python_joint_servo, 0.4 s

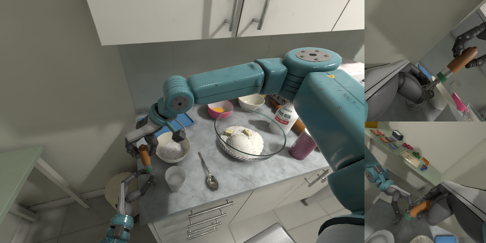R joints 102 36 -102 113 89 -44 9, 412 -25 194, 0 1 -100, 33 94 1, 21, tips 15 28 124, 21 66 125, 4 63 125. L joints -9 7 -30 101 3 5 87, 409 -16 73, 39 -92 3, -92 -39 -2, 17, tips 15 -29 124, 21 -59 125, 5 -63 125. Torso joints 405. Base. Head -22 41. Camera 116 -32 560, 70 -28 -66, -37 -93 0
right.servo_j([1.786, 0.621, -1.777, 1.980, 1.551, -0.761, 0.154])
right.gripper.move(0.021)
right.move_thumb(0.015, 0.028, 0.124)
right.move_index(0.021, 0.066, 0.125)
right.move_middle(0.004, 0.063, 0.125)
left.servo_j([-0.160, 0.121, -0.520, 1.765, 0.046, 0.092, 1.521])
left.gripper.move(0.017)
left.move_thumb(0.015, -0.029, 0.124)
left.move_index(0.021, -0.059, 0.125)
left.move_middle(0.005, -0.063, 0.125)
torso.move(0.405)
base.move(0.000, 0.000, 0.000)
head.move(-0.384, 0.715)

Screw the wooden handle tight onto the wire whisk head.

right.servo_j([1.705, 0.534, -1.661, 2.165, 0.983, -1.228, 1.247])
right.gripper.move(0.006)
right.move_thumb(0.017, 0.045, 0.119)
right.move_index(0.020, 0.055, 0.122)
right.move_middle(0.005, 0.058, 0.123)
left.servo_j([-0.162, 0.122, -0.518, 1.769, 0.046, 0.090, 1.520])
left.gripper.move(0.002)
left.move_thumb(0.014, -0.053, 0.115)
left.move_index(0.020, -0.043, 0.118)
left.move_middle(0.004, -0.053, 0.122)
torso.move(0.403)
head.move(-0.382, 0.715)
